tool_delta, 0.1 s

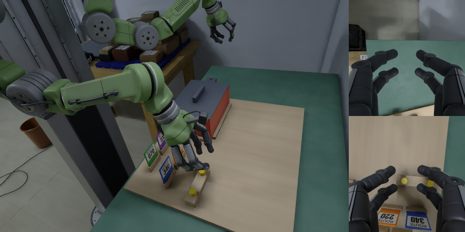R 2 444 390, 41 91 -10, -35 5 -94, 36, tips 18 -26 147, 18 26 147, -18 26 147, -18 -26 147. L 189 379 1059, 38 90 20, 84 -25 -48, 30, tips 18 23 146, 18 -23 147, -18 -23 146, -18 23 147. Base. Camera 565, -10 60 79, 99 16 0

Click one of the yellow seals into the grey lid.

R500489509501503487499t500500500i500500500m500500500r500500500 L500500500500500500501t500500500i500499500m500500500r500500500 B500500500
